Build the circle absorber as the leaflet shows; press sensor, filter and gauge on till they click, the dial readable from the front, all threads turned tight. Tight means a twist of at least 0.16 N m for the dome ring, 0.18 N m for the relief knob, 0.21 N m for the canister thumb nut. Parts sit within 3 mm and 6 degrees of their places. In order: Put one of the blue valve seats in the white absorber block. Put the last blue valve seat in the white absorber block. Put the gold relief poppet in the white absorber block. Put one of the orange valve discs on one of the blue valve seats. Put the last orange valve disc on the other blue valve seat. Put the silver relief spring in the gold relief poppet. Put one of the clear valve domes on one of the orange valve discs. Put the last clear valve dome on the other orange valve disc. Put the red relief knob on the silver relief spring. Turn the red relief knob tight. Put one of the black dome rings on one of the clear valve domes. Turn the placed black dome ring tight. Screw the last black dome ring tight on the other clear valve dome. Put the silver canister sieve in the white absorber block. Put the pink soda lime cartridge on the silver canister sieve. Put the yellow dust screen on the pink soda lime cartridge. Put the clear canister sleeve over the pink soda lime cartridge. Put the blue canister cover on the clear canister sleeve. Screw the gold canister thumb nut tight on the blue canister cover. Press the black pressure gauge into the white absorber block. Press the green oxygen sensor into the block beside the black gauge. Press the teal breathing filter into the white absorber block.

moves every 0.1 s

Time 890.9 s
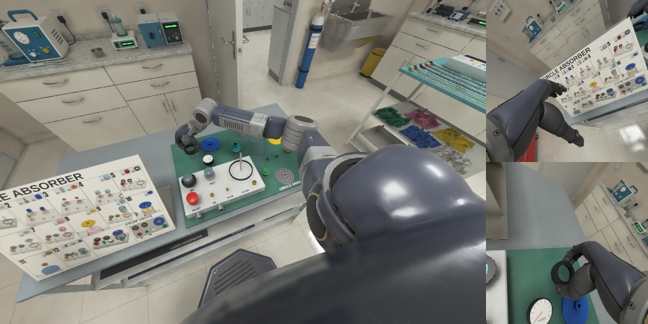C555 R442635362499600501405499532050t515513625i523578626m506578625r490541557l479540552e542588335 L381582245500600500550500413096t515512623i521394624m504394625r487393622l472396602e388594178 E470554

R538483454499487499500e541501493
R537483454499487499500
R535484456499488500500r500501499l500501499
R530490463499490500500
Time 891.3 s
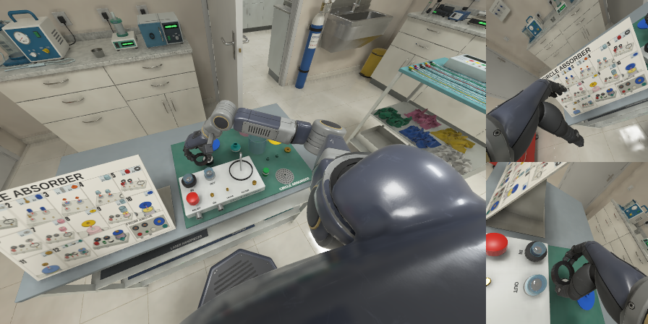C555 R455629345500600501401499515050t515513624i524577626m507578625r490542557l478541552e560589331 L381582245500600500550500413096t515512623i521394624m504394625r487393622l472396602e388594178 E470554

R523496473499492499500e520501492
R513502484499495499500e511500495
R506507493e505503496
R502507497e501504498
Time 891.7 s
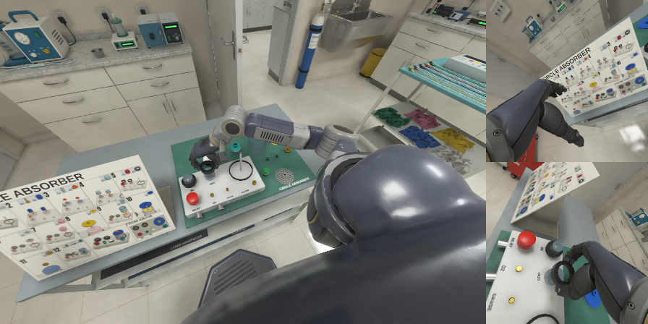C555 R464629335500600500400500506050t515513624i524577626m507578625r490542556l478542551e566591328 L381583245500600500550500413096t515512623i521394624m504394625r487393622l472396602e388594178 E470554

R501504499
hold
hold
Rt502514498r500501500
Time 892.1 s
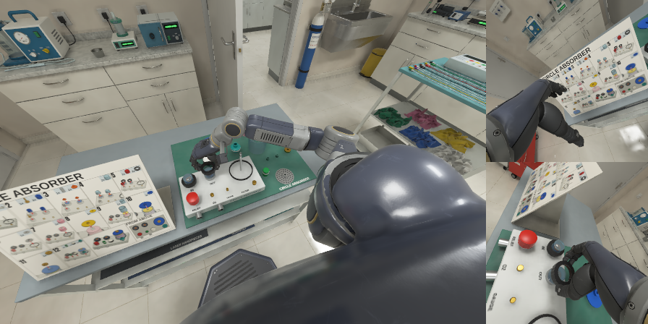C555 R464630335500600500400500506050t515513624i524577626m507578625r490542556l478542551e566591327 L381582245500600500550500413096t515512623i521394624m504394625r487393622l472396602e388594178 E470554

hold
hold
R499502500
R498505500501499501500
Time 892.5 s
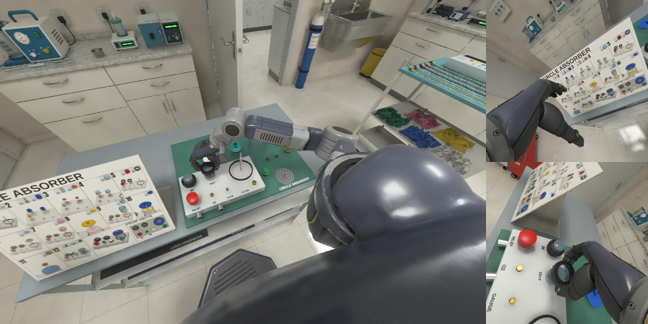C555 R463631335500600500400500506050t516513624i524577626m507578625r490543556l478542551e566591328 L381582245500600500550500413096t515512623i521394624m504394625r487393622l472396602e388594178 E470554

R499508500
R501510500
R501509499
R501505499
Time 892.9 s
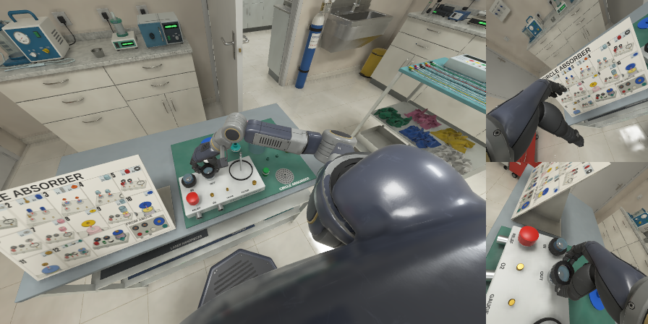C555 R463635335499600501400499505050t516513624i524577626m507578625r490543556l478542551e566594326 L381582245500600500550500413096t515512623i521394624m504394625r487393622l472396602e388594178 E470554

R501503500
R501503500
hold
hold
hold
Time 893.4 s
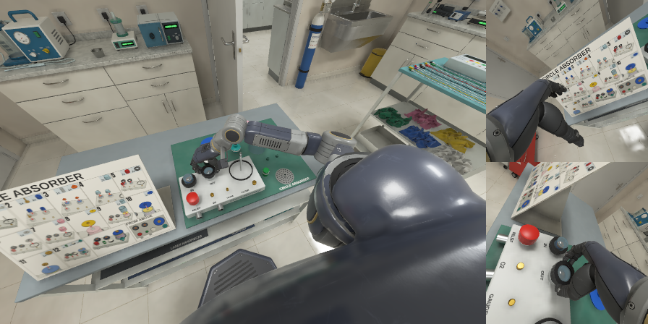C555 R463636335499600501400499505050t516513624i524577626m507578625r490543556l478542551e566594326 L381582245500600500550500413096t515512623i521394624m504394625r487393622l472396602e388594178 E470554

R501504499
R501509499t500514498
R501511499
R501509499
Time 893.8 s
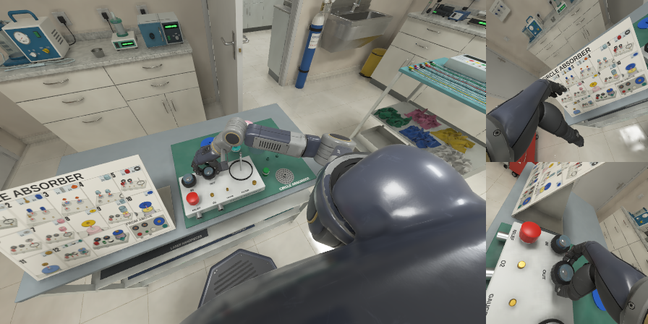C555 R463639335499600501400499505050t516513624i524577626m507578625r490543556l478542551e566596325 L381582245500600500550500413096t515512623i521394624m504394625r487393622l472396602e388594178 E470554

R501505499
hold
hold
R500501500500508500500t500518498i499492499m500492498
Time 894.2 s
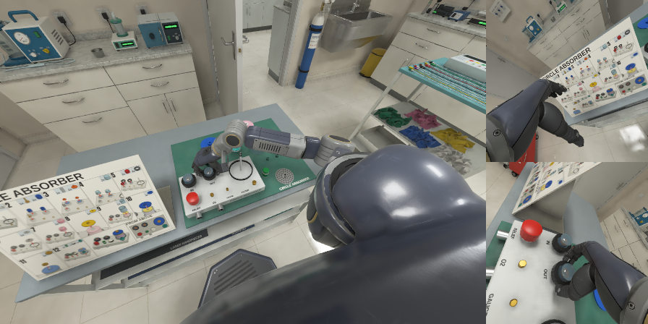C555 R463640335499600501400499505050t516513624i524577625m506578625r490543556l478542551e566597324 L381582245500600500550500413096t515512623i521394624m504394625r487393622l472396602e388594178 E470554

R501501500499516500500t500519498e500503498
R501500500500519500500t501519498
R501501500500519500500t502518498
R501501500500519500500t502517498i498493499
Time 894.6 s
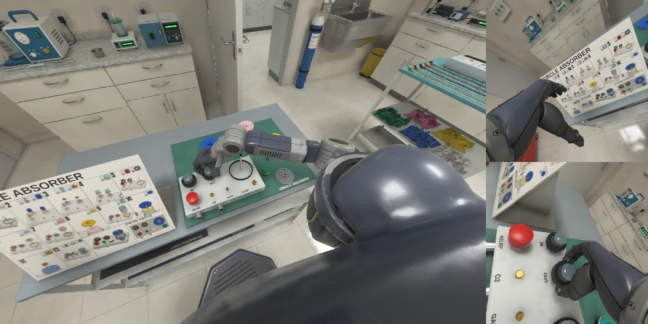C555 R463640335499600500405499530049t515513624i524577625m507578625r490543556l478542551e566599323 L381582245500600500550500413096t515512623i521394624m504394625r487393622l472396602e388594178 E470554

R501500500500519500500
R500501500500520500500t502516498
R500501500500518500500t501512499i499495500m500494499
R497499502500511500500t500504500i500498500m500498500
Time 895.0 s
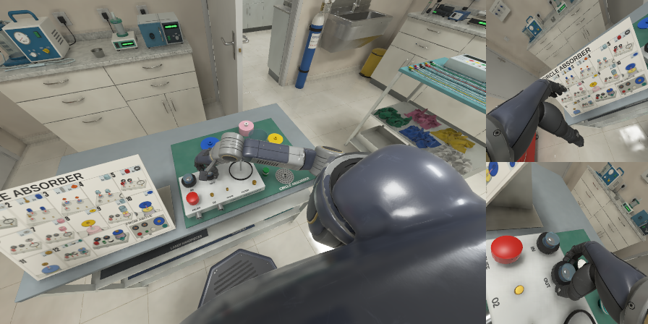C555 R463640335499600500417499555050t515513624i524577625m507577625r490543556l478542551e563605320 L381582245500600500550500413096t515512623i521394624m504394625r487393622l472396602e388594178 E470554

R494499505t500499500i500501500m500501500
R492499507t500499500i500503500m500503500
R489498506t501501500i500505500m500505500
R482498500t500503500i500505500m500505500e482496509
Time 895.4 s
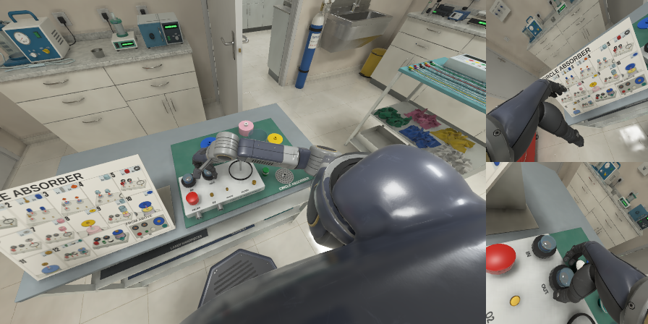C555 R460640337500600500419500558065t514500624i524579626m507580625r490543556l478542551e559605322 L381582245500600500550500413096t515512623i521394624m504394625r487393622l472396602e388594178 E470554

R474498494t501501500i500513500m500512500r500498503l501498502e475496510
R470499503m500511500r500499503l500499503
R473500516t496505501r500498507l500498506
R486499526t493505501r500499505l500499504
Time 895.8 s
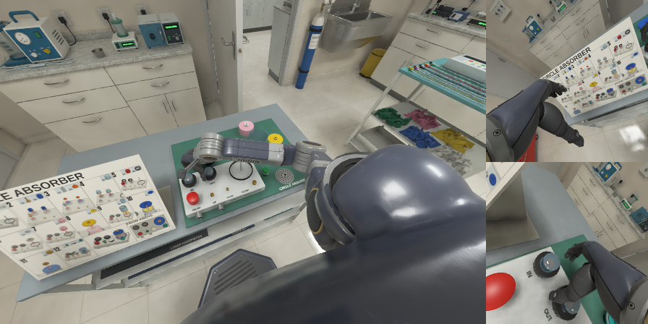C555 R450640337500600500419500558079t522497624i524591626m507591625r490542559l478540553e548603327 L381582246500600500550500413096t515512623i521394624m504394625r487393622l472396602e388594179 E470554

R501499531t491505501r500500504l500500502
R518499527501500500500t488502500r500500502l501500502
R529500517t487497499r500500502e524498496
R531501500t490490498e527501492
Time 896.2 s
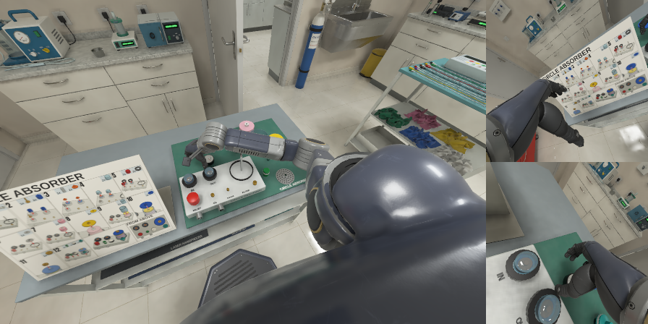C555 R453640348500600500419500559065t512512625i524592626m507592625r490541565l479539558e553602326 L381583245500600500550500413096t515512623i521394624m504394625r487393622l472396602e389594178 E470554

R527501485t496486498r500499501l500500501e525506489
R515500474t501488498l500500501e514508490
R501500469t505490499
R486500474t508495500
